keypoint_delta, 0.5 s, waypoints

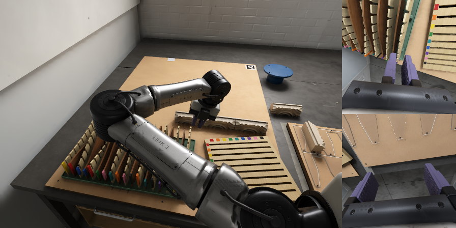R 803 473 359, 0 100 0, 98 0 -20, 94. L 95 495 548, -24 97 8, 95 25 -18, 15. Camera 756, 0 64 77, 100 1 0

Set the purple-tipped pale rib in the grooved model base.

R500500500 L438544496559500482557517483
